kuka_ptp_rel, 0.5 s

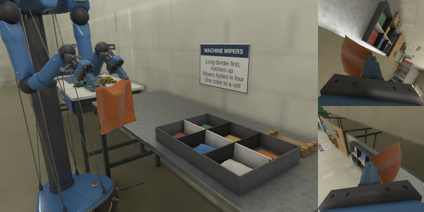R joints -17 1 127 -10 -82 -77, 544 -114 309, 73 4 -69, -69 0 -73, 2. L joints -22 2 125 -14 -83 -73, 544 89 309, 72 -3 -69, 69 0 72, 2. Torso joints 815. Base. Camera 1382 -817 512, -55 79 -29, 83 56 -5

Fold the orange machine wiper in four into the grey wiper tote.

R: PTP_REL {A1 -3.90, A2 0.38, A3 -0.19, A4 -3.55, A5 -2.17, A6 4.89}
R: GRIP(0.0)
L: PTP_REL {A1 3.84, A2 -0.56, A3 0.92, A4 4.25, A5 -0.59, A6 -4.80}
L: GRIP(0.0)
